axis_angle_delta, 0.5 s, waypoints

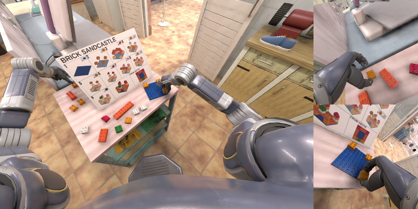R 515 -138 888, 0 0 -100, 97 23 0, 25, tips 15 27 124, 22 67 125, 6 67 125, -10 43 56, -22 42 51. L 679 449 913, 14 -21 -97, -83 -56 0, 48, tips 15 -15 124, 23 -78 125, 6 -78 125, -10 -41 66, -21 -40 59. Base. Camera 103 -11 1389, 53 -9 -84, -17 -99 0

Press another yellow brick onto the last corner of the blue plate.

right position: 0.2 0.3 -0.9; rotation: -0.15 -0.05 0.99 0.3; gripper: 1.0; thumb: 0.5 3.9 -1.8; index: -0.2 -2.2 -0.8; middle: -0.1 -2.0 -0.9; ring: 0.0 0.0 0.0; little: 0.1 -0.1 0.1
left position: -0.1 -0.1 -4.0; gripper: 3.1; thumb: 0.0 -1.2 0.0; index: 0.0 1.1 0.0; middle: 0.0 1.2 0.0; little: 0.0 0.0 -0.1
base: 0.0 0.0 -0.1
